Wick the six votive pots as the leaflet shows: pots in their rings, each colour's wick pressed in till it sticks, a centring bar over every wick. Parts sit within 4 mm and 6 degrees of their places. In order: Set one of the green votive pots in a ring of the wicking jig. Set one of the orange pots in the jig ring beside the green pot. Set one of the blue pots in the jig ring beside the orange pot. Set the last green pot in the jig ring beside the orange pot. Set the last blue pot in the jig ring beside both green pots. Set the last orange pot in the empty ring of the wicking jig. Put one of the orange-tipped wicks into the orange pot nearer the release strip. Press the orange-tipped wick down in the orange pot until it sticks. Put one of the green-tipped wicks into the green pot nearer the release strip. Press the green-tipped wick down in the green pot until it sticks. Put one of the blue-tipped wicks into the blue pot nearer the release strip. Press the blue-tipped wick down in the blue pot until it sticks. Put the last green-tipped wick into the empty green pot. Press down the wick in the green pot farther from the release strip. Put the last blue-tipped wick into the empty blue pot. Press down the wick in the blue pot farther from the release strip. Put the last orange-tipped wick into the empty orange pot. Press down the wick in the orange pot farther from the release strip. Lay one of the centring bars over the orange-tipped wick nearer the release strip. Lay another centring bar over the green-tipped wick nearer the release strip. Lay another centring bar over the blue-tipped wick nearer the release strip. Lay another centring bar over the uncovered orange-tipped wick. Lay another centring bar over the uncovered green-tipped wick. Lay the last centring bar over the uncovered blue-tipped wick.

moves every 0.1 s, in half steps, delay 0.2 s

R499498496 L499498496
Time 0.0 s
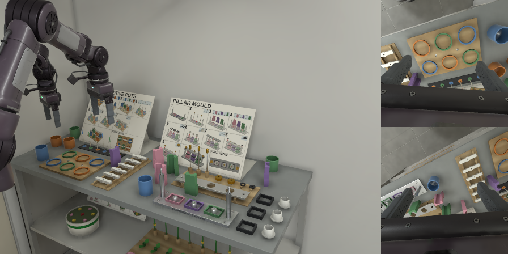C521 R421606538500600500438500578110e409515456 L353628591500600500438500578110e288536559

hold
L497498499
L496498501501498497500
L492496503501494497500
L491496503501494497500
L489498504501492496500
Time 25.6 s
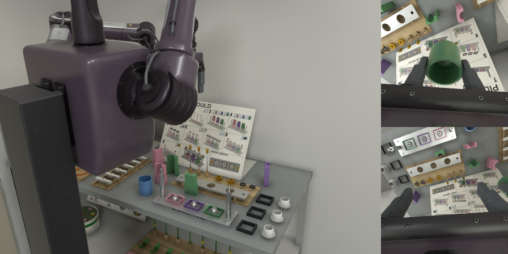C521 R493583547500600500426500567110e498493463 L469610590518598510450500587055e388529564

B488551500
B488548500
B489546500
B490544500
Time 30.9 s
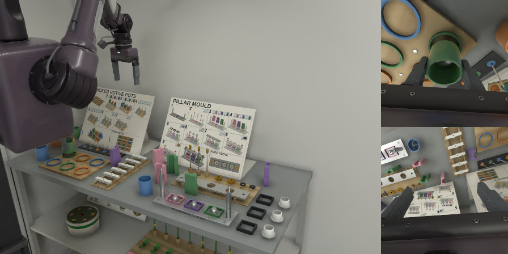C521 R437583578500600500426500567110e439493495 L351672625521598500500500600055e295556584

L502518498
L502512498
L501504496
hold
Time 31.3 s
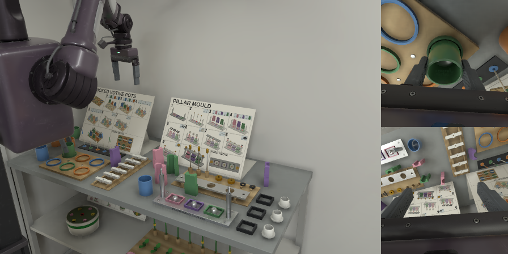C521 R437583578500600500426500567110e439493495 L350676625521598500500500600055e297556585

hold
L501498496500502500525
hold
hold
hold
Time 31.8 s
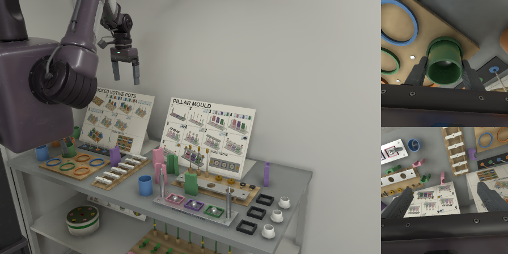C521 R437583578500600500426500567110e439493495 L350676625520598500500500600055e297556586

hold
hold
L498498498
hold
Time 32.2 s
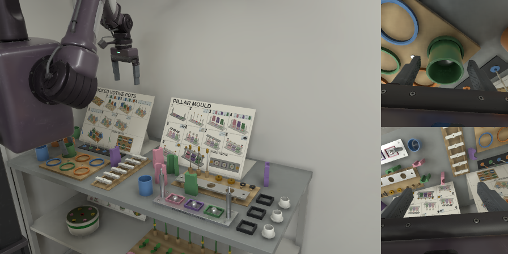C521 R437583578500600500426500567110e439493495 L351676625521598500501500600080e297556586

L500486498
L500466498
L500440500
L497420507500500498500
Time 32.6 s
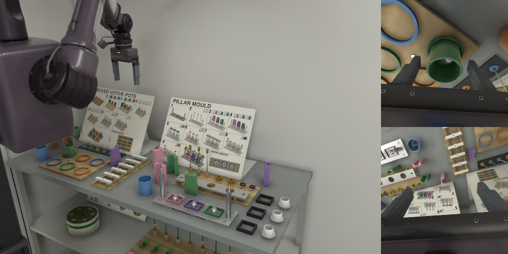C521 R437583578500600500426500567110e439493495 L351674625520598500501500600080e297556585

L489432530501500494500
L480472562500500490500
L476508583500500488500
L477528587500500488500
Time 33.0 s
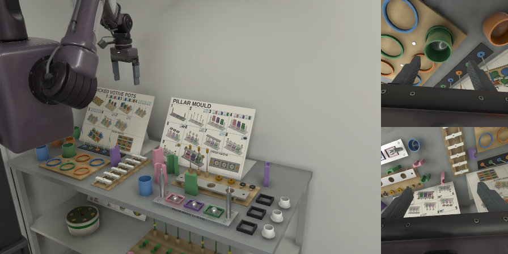C521 R437583577500600500426500567110e439493495 L349661630524597500501500600080e291555580

L479532577500500488500
L483526564500500490500
L484518547501498494500
L487512531501498496500
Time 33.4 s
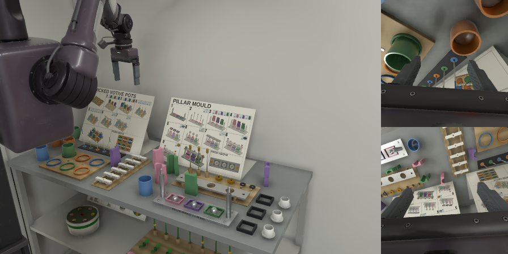C521 R437584578500600500426500567110e439493495 L344667649533594499501501600080e300556588

L493506517501500496500
L497502507
hold
hold
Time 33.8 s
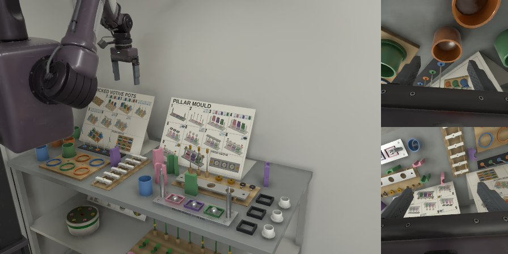C521 R437583578500600500426500567110e439493495 L341670656536593499501500600080e307559592

hold
L499512496
L500530498
L500538498
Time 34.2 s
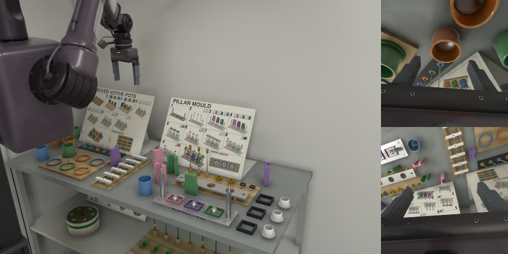C521 R437583578500600500426500567110e439493495 L341670656536593500501500600080e307559592

L502538498
L500530498
L499520496
hold
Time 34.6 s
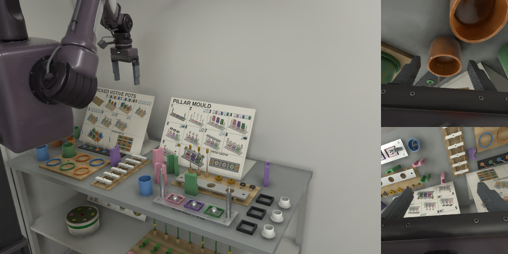C521 R437583578500600500426500567110e439493495 L341679656536593499501500600080e311564593

L501500496
hold
hold
hold
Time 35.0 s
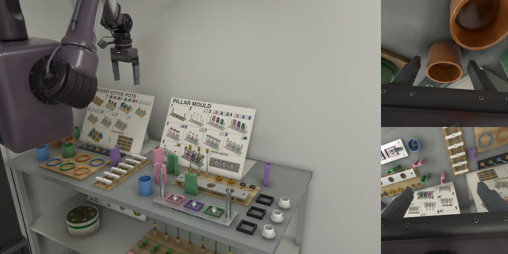C521 R437583578500600500426500567110e439493495 L341681656536593500501500600080e313566594

hold
L499496496500500500466
hold
hold
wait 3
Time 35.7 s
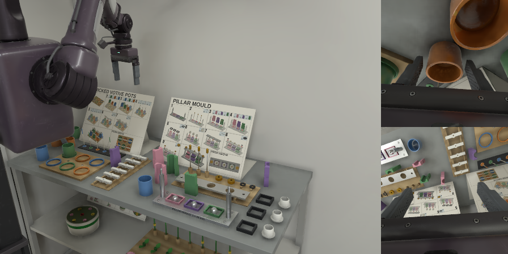C521 R437583578500600500426500567110e439493495 L341681656536593499501500600065e313566594

L502484498
L501462496
L504440489
L512420478500504500500
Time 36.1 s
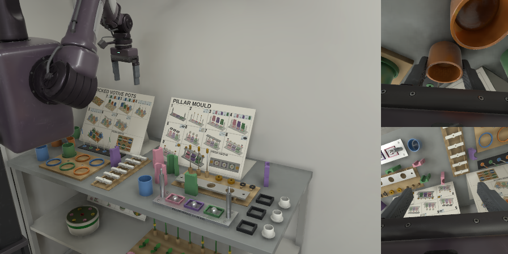C521 R437583578500600500426500567110e439493495 L341680656536593499501500600055e312566594

L525420457500508500500
L541436434500510500500
L553460418500514500500
L558482411500516500500
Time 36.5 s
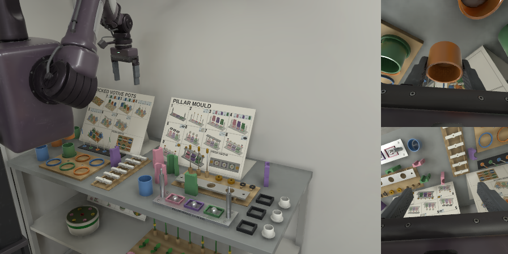C521 R437583578500600500426500567110e439493495 L344666652536593499503500600055e303557589

L562494410500516500500
L559498409498516500500
L558502411498516500500
L554510415500514500500
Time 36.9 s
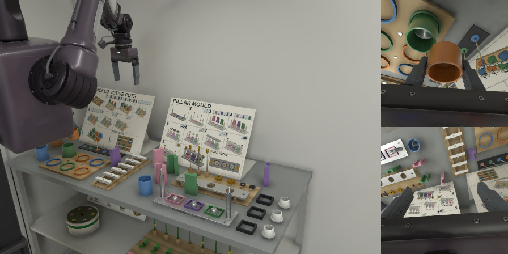C521 R437583578500600500426500567110e439493495 L357661634535593495514499599055e295556584

L545524431500512498500
L528540452500508498500e524500520
L514546475
L507538493
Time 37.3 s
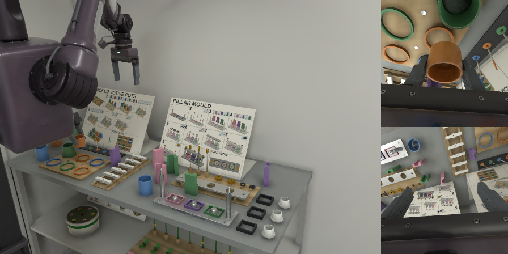C521 R437583578500600500426500567110e439493495 L369664616535593491525500597055e295556584

L501526494
hold
hold
hold
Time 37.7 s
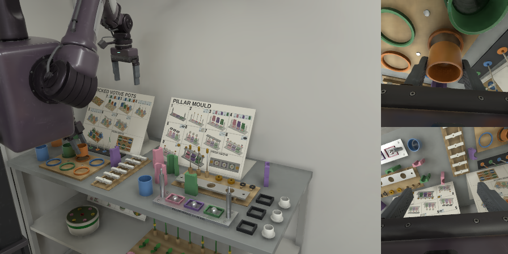C521 R437583578500600500426500567110e439493495 L371673613535593490526500596055e300557588

L500496498
hold
L500498500
L502498500
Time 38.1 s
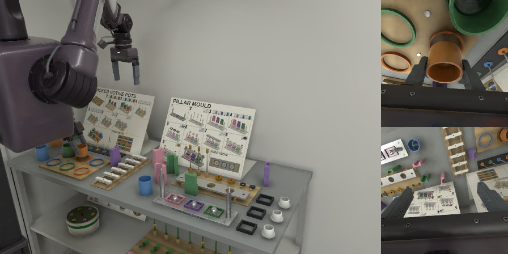C521 R437583578500600500426500567110e439493495 L371673613535593491526500597055e300557587

hold
hold
hold
L497502496
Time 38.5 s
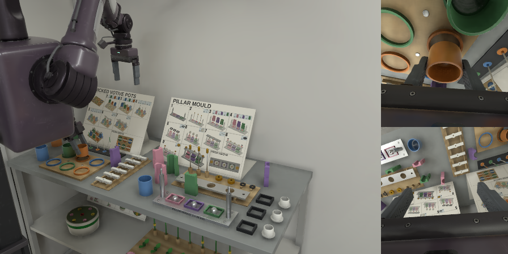C521 R437583578500600500426500567110e439493495 L371673614535593490526500597055e300557588

L495506497
L497514496
L499520496
L499518496
L500512498
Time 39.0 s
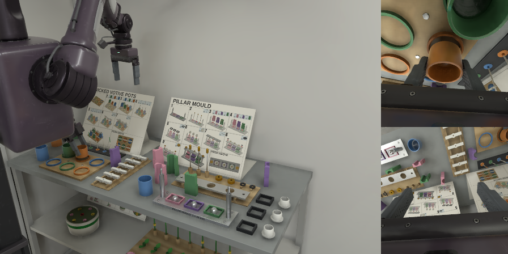C521 R437583578500600500426500567110e439493495 L370675614535593490526500597055e301558588

L500506498
hold
hold
hold
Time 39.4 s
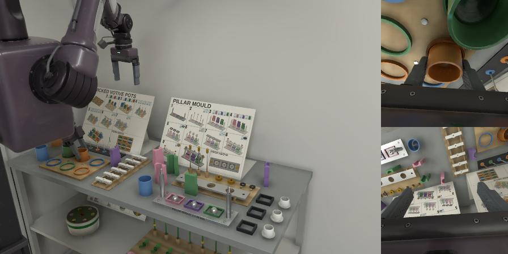C521 R437583578500600500426500567110e439493495 L370678614535593490526500597055e303559589

hold
L500498498500500500525
hold
hold
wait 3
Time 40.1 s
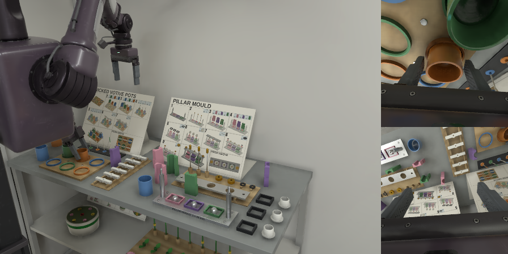C521 R437583578500600500426500567110e439493495 L370678614535593490526500597075e303559589

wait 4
L499486496
L499464496
L503438495
L508418490
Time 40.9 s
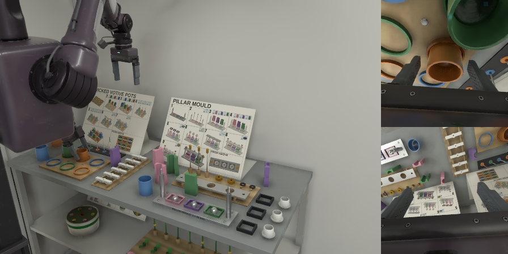C521 R437583578500600500426500567110e439493495 L370677614535593490526500597080e302558589

L524420476500498498500
L549438453500496498500
L568462437499494496500
L578482432499494494500
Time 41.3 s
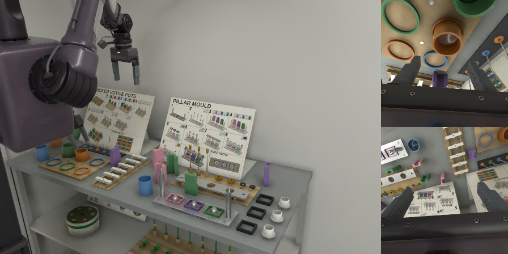C521 R436583578500600500426500567110e439493495 L373662612536593491525500597080e295555584

L581496429497494494500
L581498427499492494500e549502534
L579498428499492494500
L579496429499494494500
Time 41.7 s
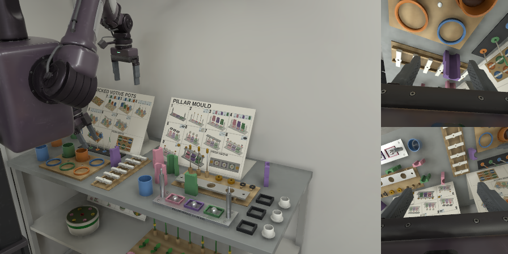C521 R437583578500600500426500567110e439493496 L389657598539592492521500598080e299556587

L579498428499494496500
L581498427499492494500
L581498427499492494500e582518528
L579498428499494494500e590514525
